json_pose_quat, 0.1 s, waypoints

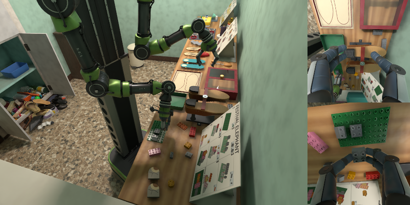R 345 -8 80, -1 1 -100, -42 91 1, 25, tips 0 -20 144, 12 22 147, -12 22 147. L 342 400 290, -1 0 -100, 94 34 -1, 58, tips 0 38 145, 12 -37 147, -12 -37 147. Base. Camera 803 -517 869, -54 52 -66, 74 67 -8
{"right": {"position": [0.345, -0.008, 0.080], "rotation": [0.002, 0.214, -0.977, -0.006], "gripper": 0.025, "thumb": [0.000, -0.020, 0.144], "index": [0.012, 0.022, 0.147], "middle": [-0.012, 0.022, 0.147]}, "left": {"position": [0.342, 0.400, 0.290], "rotation": [0.002, -0.575, -0.818, 0.002], "gripper": 0.058, "thumb": [0.000, 0.038, 0.145], "index": [0.012, -0.037, 0.147], "middle": [-0.012, -0.037, 0.147]}, "base": [0.000, 0.000, 0.000]}

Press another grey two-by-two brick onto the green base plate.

{"right": {"position": [0.282, 0.021, 0.058], "rotation": [0.004, 0.240, -0.971, -0.005], "gripper": 0.011, "thumb": [0.000, 0.008, 0.130], "index": [0.012, -0.004, 0.136], "middle": [-0.012, -0.004, 0.136]}, "left": {"rotation": [0.005, -0.576, -0.818, 0.003], "thumb": [0.000, 0.038, 0.146]}}
